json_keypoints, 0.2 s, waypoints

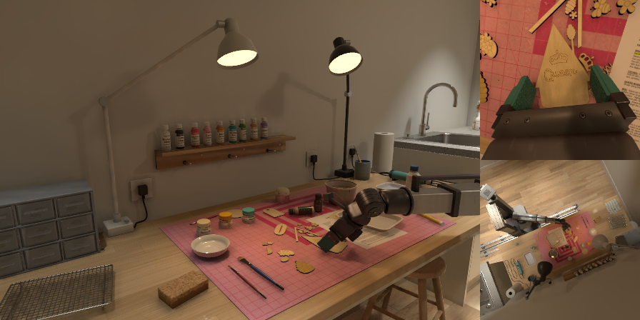R 610 -409 24, 21 -58 -79, -94 -34 0, 94. Base. Camera 1352 212 488, -53 -82 -21, -84 55 -2
{"arm": {"points": [585.4, -339.6, 119.1, 663.7, -389.5, 24.1, 556.4, -427.7, 24.1]}, "base": [0.0, 0.0, 0.000]}

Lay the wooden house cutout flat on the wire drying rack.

{"arm": {"points": [585.5, -339.7, 119.0, 656.7, -392.1, 24.0, 563.5, -425.4, 24.0]}}
